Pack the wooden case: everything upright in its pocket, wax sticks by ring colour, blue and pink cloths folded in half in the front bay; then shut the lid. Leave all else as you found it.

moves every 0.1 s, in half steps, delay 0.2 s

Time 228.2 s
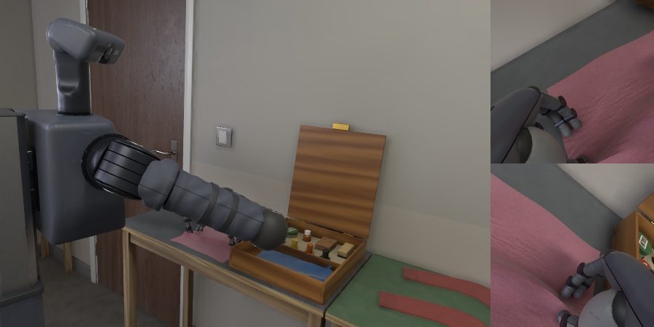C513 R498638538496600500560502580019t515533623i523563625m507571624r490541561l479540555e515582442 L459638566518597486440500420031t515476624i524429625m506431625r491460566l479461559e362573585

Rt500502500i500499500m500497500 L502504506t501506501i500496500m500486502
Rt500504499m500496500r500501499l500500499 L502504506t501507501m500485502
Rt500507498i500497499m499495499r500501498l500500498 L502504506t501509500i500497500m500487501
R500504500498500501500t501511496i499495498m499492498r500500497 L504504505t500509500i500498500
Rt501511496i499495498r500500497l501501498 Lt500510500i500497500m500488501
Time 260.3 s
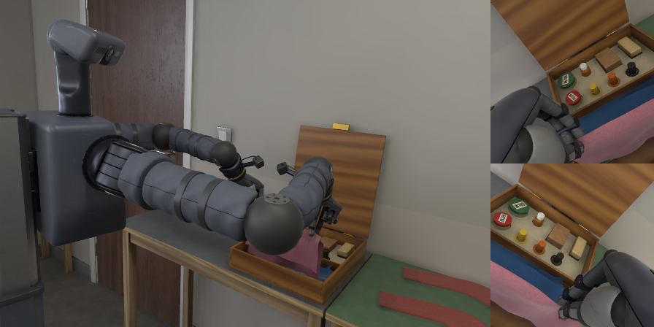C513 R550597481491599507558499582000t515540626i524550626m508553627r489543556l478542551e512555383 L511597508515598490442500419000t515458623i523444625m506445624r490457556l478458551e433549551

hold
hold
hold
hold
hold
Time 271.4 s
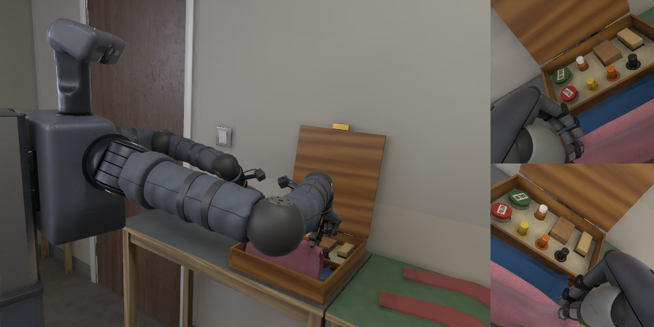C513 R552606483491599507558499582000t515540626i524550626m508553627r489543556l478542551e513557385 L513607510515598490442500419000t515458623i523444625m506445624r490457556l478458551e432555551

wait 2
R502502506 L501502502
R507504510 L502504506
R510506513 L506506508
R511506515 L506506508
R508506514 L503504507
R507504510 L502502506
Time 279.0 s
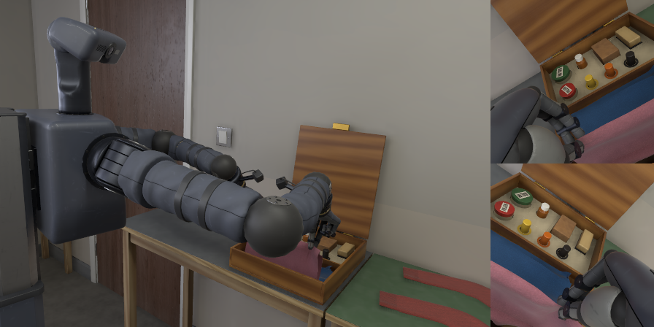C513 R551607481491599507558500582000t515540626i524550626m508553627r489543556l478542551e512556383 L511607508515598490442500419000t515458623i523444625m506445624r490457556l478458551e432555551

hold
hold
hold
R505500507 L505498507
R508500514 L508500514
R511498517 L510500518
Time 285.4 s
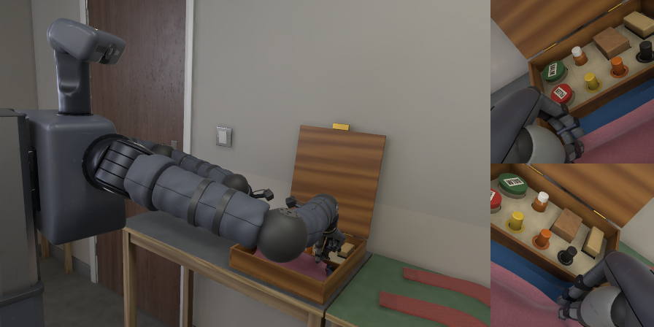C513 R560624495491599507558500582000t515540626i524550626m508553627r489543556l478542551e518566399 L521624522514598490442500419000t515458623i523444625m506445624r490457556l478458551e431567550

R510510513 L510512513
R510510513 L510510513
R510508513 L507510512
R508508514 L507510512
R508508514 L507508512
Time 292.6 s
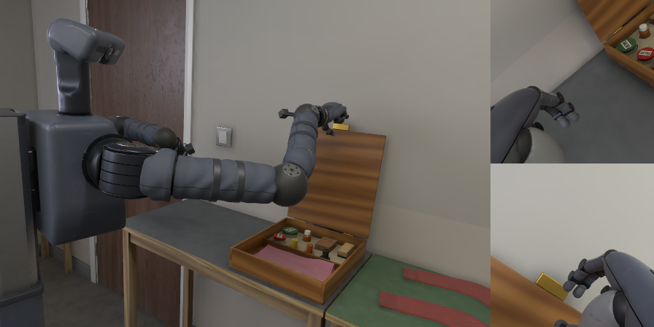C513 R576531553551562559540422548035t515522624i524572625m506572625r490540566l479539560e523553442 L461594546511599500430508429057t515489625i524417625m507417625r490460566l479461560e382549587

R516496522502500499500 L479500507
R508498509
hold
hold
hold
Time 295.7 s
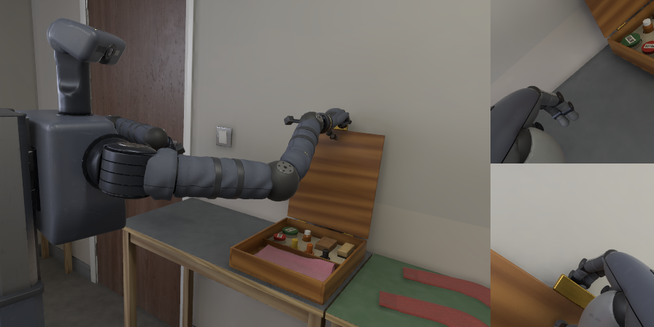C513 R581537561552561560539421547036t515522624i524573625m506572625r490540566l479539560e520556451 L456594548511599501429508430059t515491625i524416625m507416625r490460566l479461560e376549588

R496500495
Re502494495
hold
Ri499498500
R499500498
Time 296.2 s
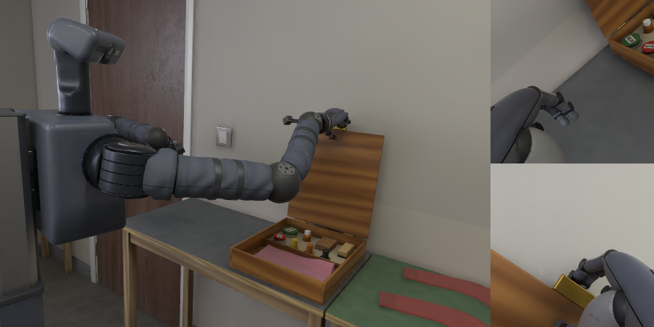C513 R580537560551561560539421547035t515522624i524573626m506572625r490540566l479539560e521555449 L456594548511599501429509430059t515491625i524416625m507416625r490460566l479461560e376549588

R494500492t500504500i500496500m500498500r500500499l500500499
R488498481t500509499i500494499m500495499r500500497l500500497
R483496475t501515497i499491498m500493498l501500497
R482494473t501511497i499494498r500500497
R481494471t499494501i500501500m500501501r500500502l500500502
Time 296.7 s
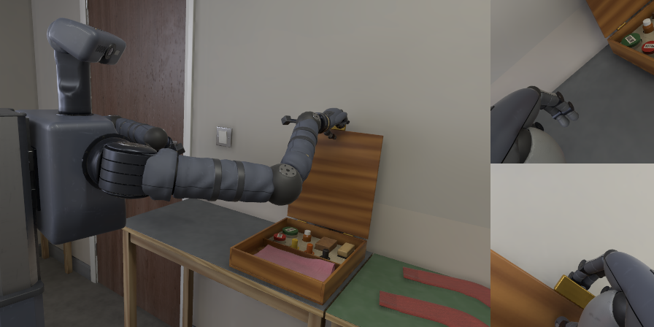C513 R578537557551561560540421547023t515530623i523568625m506568624r490540563l479539557e522557445 L456594548511599501429508430059t515491625i524416625m507416625r490460566l479461560e376549588

R481496471t499492502i501503501r500500503 L498500501
R479498472t500498502i500501501m500501501
R479498470t501508499i500496500m500497499r500501498l500500498
R477500466t502516496i499492498m500492498r500500497l501500497
R474504463t501512497r500500497l501501497
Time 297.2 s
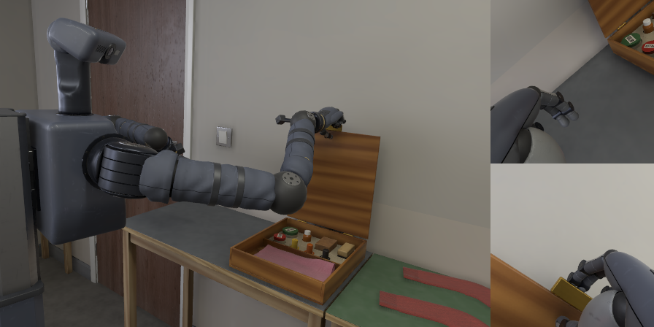C513 R572536549552561560539421547023t515530624i523568625m506567625r490540565l478539559e523559437 L456594548511599501429508430059t515491625i524416625m507416625r490460566l479461560e376549588

R471506458t499493502i501501501m500501501r500500502l500500502e503504455
R468506455t499492502i501504501m500502501r500500503e502500449
R466510451498502501500t500497501i500501501m499500500r500500502l500500502e500506448
R466512451t500497501m500500501r500500501l501500501
R467514453r500500501
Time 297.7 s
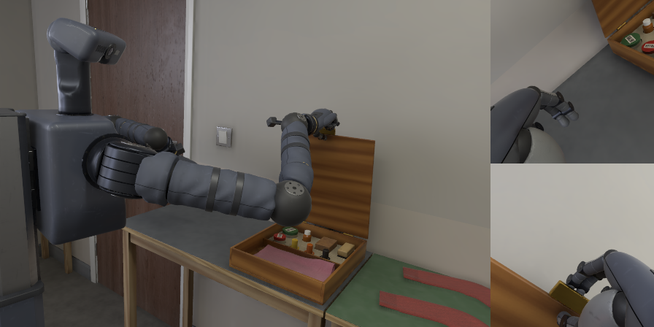C513 R564538537552561559540421547019t515531624i524566625m506565625r490540565l478539559e523561424 L456594548511599501429508430059t515491625i524416625m507416625r490460566l479461560e376549588

R467518453t500499500i500501500
R467520453t500499500i501499500
R468522455t500501500
R468524455i500499500
R469528457499500503500t500501500
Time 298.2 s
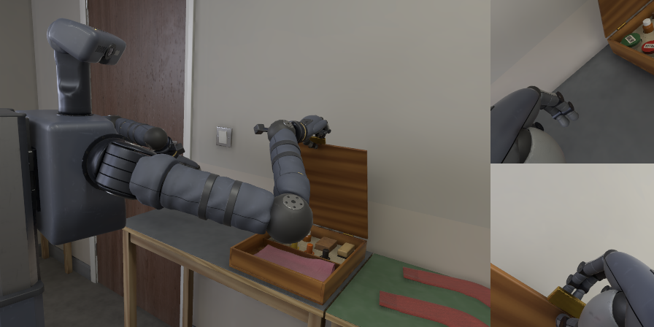C513 R554543524552562559540421547021t515529624i524564625m506565626r490540566l479539559e521564409 L456594548511599501429508430059t515491625i524416625m507416625r490460566l479461560e376549588

R471530458e486494445
R471530458
R469534459
R472534460
R473536462t500502499
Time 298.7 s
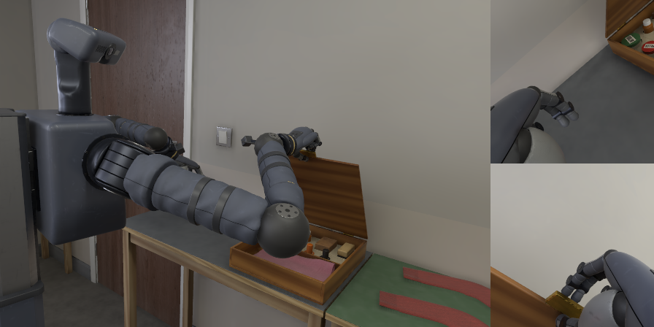C513 R546551512552562559541422547021t515529625i523564625m506565626r490540566l479539559e516563395 L456594548511599501429508430059t515491625i524416625m507416625r490460566l479461560e376549588

R474538463
R474540465498502501500
R476542464t500503500
R477544466
R477544466
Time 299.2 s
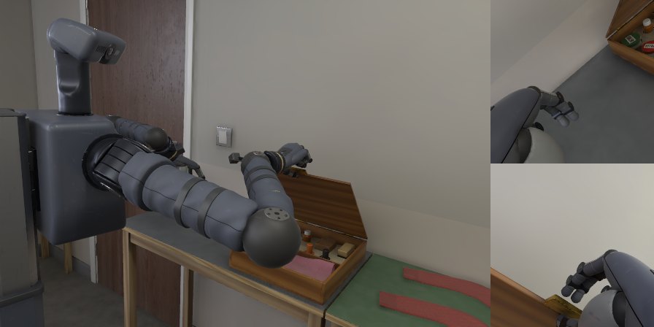C513 R539562502552563558541422547020t515529624i523564625m506565626r490540566l479539559e510560382 L456594548511599501429508430059t515491625i524416625m507416625r490460566l479461560e376549588

R478546468
R479548470
R479550472
R480550474
R483550475
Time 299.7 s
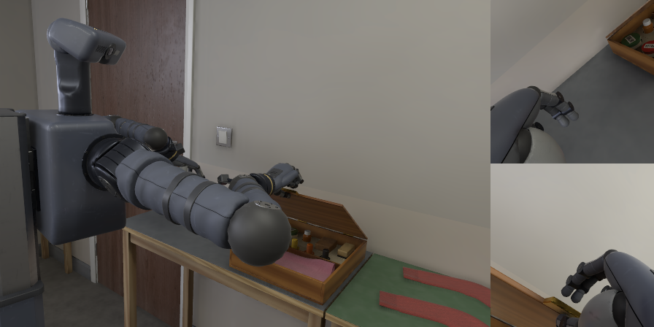C513 R532575494552563558541422547020t515529625i523564625m506565626r490540566l479539559e505554374 L456594548511599501429508430059t515491625i524416625m507416625r490460566l479461560e376549588

R484548478
R489538483
R493524488t501503499
R495512493
hold
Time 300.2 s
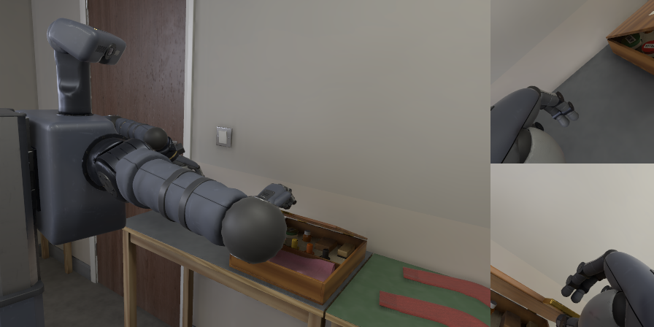C513 R529587488552563558541422547020t515529625i523564625m506565626r490540566l479539559e504553372 L456594548511599501429508430059t515491625i524416625m507416625r490460566l479461560e376549588

hold
R497510499
R495522493
R493536490498502501500
R493542488
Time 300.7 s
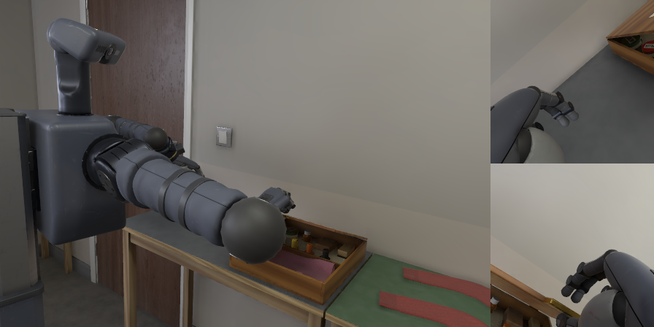C513 R528590487552563558541422547019t515530624i523564625m506565626r490540566l479539559e503553372 L456594548511599501429509430059t515491625i524416625m507416625r490460566l479461560e376549588

R491544489t500502499
R491544489
R493542490
R494540492
R495534493
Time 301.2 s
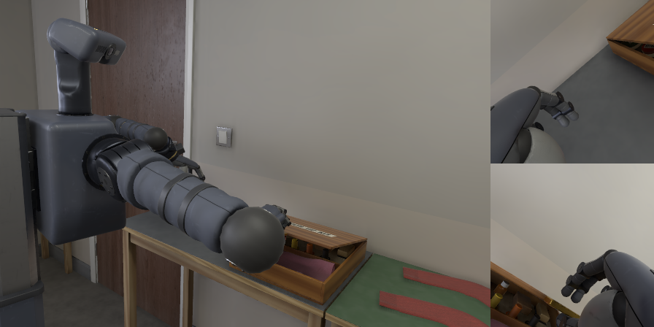C513 R526602484552563557542423548019t515530624i523564625m506565626r490540566l479539559e503558372 L456594548511599501429508430059t515491625i524416625m507416625r490460566l479461560e376549588

R495530493t499502500
R496528495
R496526495
R496522495
R497520497t500502500
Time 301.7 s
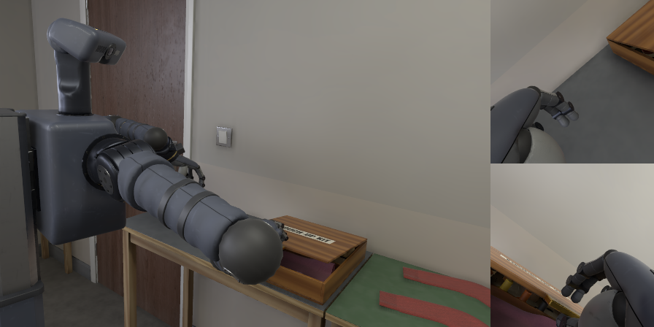C513 R525610483552563557542423547020t515530624i523564625m506565626r490540566l479539559e503563373 L456594548511599501429508430059t515491625i524416625m507416625r490460566l479461560e376549588

R499520498
R499518498
R497516499
R499514498
R499512498e502504506
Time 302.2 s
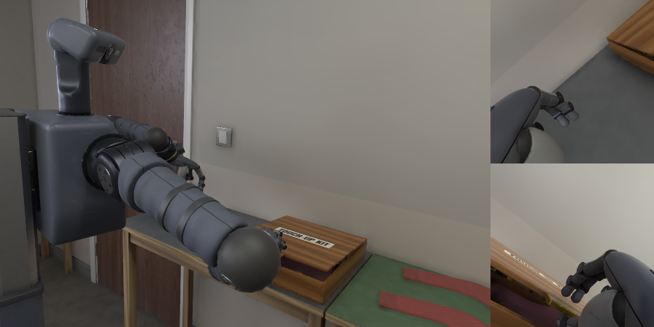C513 R524616482552563557542423548020t515530625i523564625m506565626r490540566l479539559e503566374 L456594548511599501429509430059t515491625i524416625m507416625r490460566l479461560e376549588

R497512499e505502507
R498512501501502502500e502508504
R498512501
R497512499498500501500
R497510499
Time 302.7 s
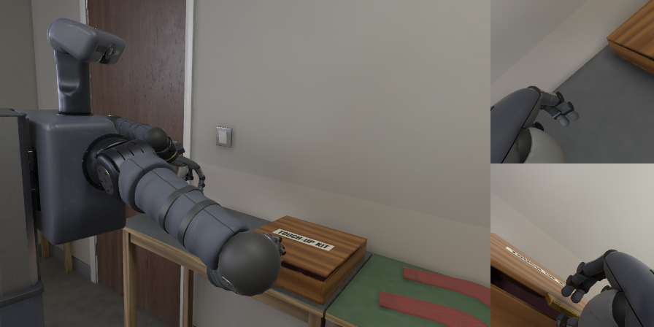C513 R524620482552564557543423547020t514530625i523564625m506565626r490540566l479539559e503568375 L456594548511599501429509430059t515491625i524416625m507416625r490460566l479461560e376549588

R498510501
R500510500t501502499
R500510500
R498508501
R497504499
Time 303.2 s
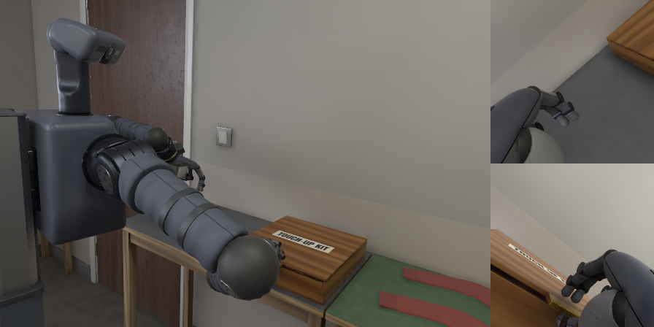C513 R524623482552564557543423548020t515530624i523564625m506565626r490540566l479539559e503570375 L456594548511599501429508430059t515491625i524416625m507416625r490460566l479461560e376549588

Rt501502500
hold
hold
R500502500
R500504500
R498504501
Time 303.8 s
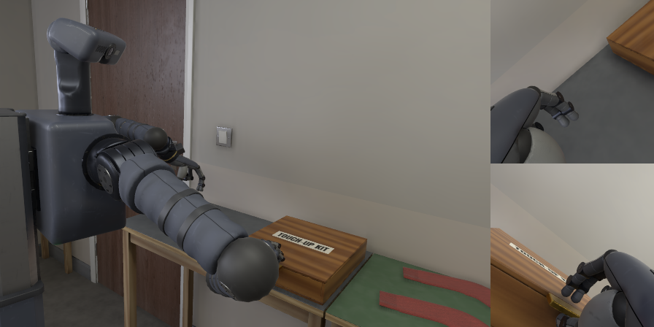C513 R524624482552564557543423548019t515530624i523564625m506565626r490540566l479539559e503571375 L456594548511599501429509430059t515491625i524416625m507416625r490460566l479461560e376549588

R498504501
R500506500t500499500
hold
R500504500m500499499
hold
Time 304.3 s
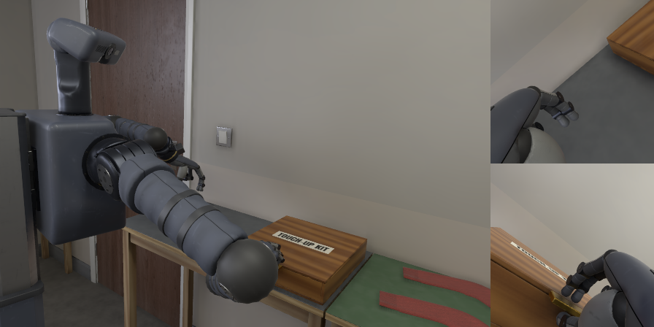C513 R524625482552564557543423548020t515530624i524564625m507565626r490540566l479539559e502571376 L456594548511599501429509430059t515491625i524416625m507416625r490460566l479461560e376549588

Rm500498499
hold
Rt500497500i500502500m500500499
R498500496
R495496493t500495500i500505500m499503500
R494492492m499503500
R493490490t500496500i500504500m500505501
R492492486t500495500i500504500m500505500
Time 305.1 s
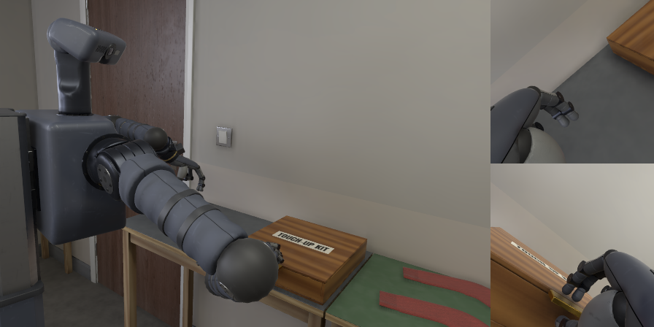C513 R523624481552564556543423548028t515525624i524569625m506568625r490540566l479539559e502570375 L456594548511599501429508430059t515491625i524416625m507416625r490460566l479461560e376549588

R490494482
R489494479t500494500i500505500m500505500
R488492477t500496500
R492492475t500493500i500507500m500507500
R497490473t500497500i500503500m500504500
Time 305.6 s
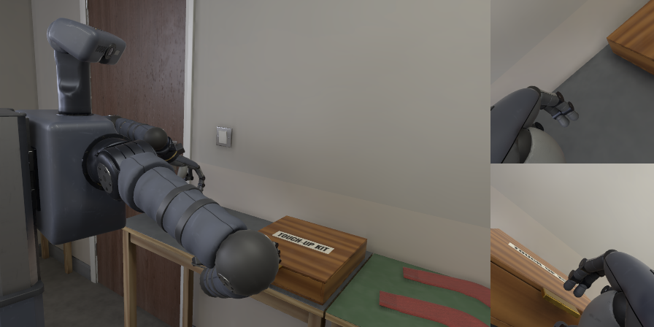C513 R520622476552564556543423548041t515519624i524575625m506575625r490540566l479539559e502565373 L456594548511599501429508430059t515491625i524416625m507416625r490460566l479461560e376549588

R502488473500502500500t500493500i500507500m500507500
R508486473t500497500i500503500m500503500
R514484470500504500500t500492500i500508500m500507500
R515482470t500497500i500503500m500503500
R514482470500502500500t500492500i500508500m500508500
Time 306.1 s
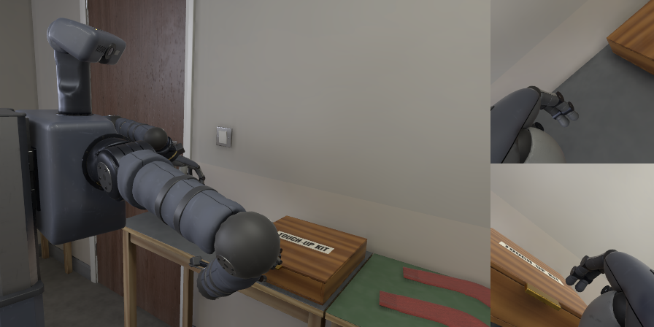C513 R522618468553564556544423547057t515511624i524583625m506583625r490540566l479539559e502556370 L456594548511599501429509430059t515491625i524416625m507416625r490460566l479461560e376549588

R514482472500502500500t500497500i500502500m500503500
R516484471500504500500t500492500i500508500m500508500
R516484471t500496500i500503500m500503500
R515482470500504500500t500491500i500508500m500508500
R515482470t500496500i500503500m500504500
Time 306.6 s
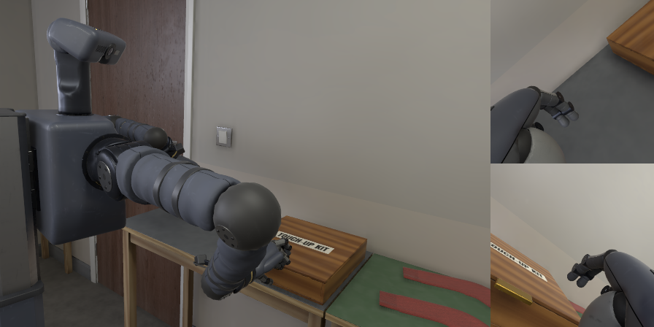C513 R526614460554564554545423546075t515502624i524592626m506592625r490540566l479539559e501544369 L456594548511599501429508430059t515491625i524416625m507416625r490460566l479461560e376549588

R516484471500502500500t500492500i500508500m500508500
R516484471500504500500t500496500i500504500m500504500
R515482470t500493499i500504500m500507500
R514482470500502500500i500504499
R511486476500502500500t501495499i500506499m500506500
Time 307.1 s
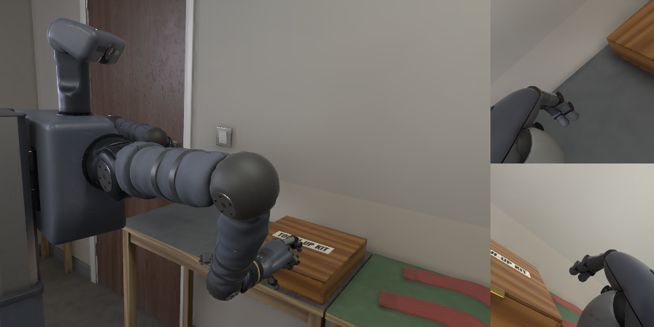C513 R530609452556564553546423544093t515493624i524600626m506601625r490540566l479539559e499533368 L456594548511599501429508430059t515491625i524416625m507416625r490460566l479461560e376549588

R509490481
R506494489499502498500
hold
hold
hold
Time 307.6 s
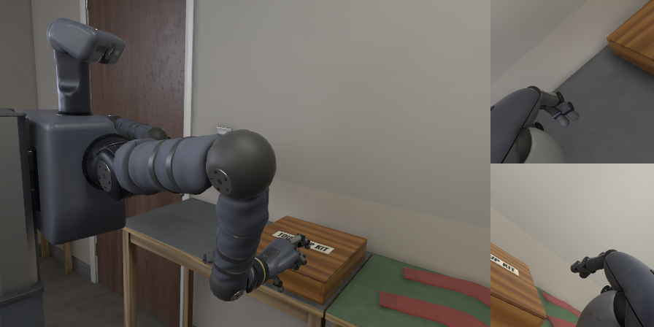C513 R532607447557564552547423544096t516488623i524604625m506606625r490540566l479539559e498528369 L456594548511599501429509430059t515491625i524416625m507416625r490460566l479461560e376549588

hold
hold
hold
hold
hold
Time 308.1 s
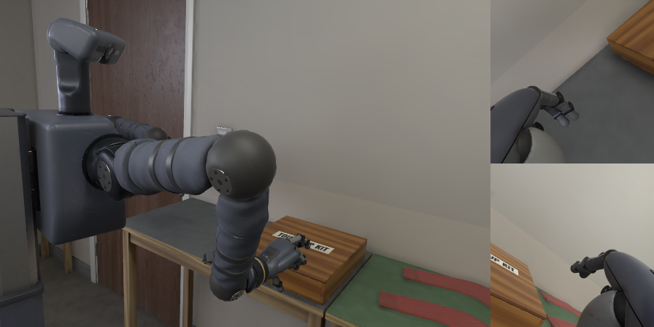C513 R532607447557564552547423544096t516488623i524604625m506606625r490540566l479539559e498528369 L456594548511599501429509430059t515491625i524416625m507416625r490460566l479461560e376549588

hold
hold
hold
hold
hold
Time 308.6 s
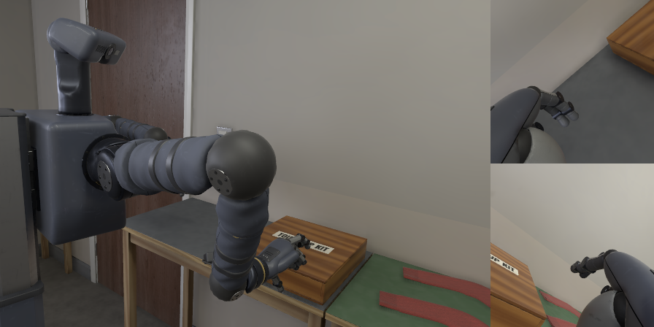C513 R532607447557564552547423544096t516488623i524604625m506606625r490540566l479539559e498528369 L456594548511599501429509430059t515491625i524416625m507416625r490460566l479461560e376549588

done
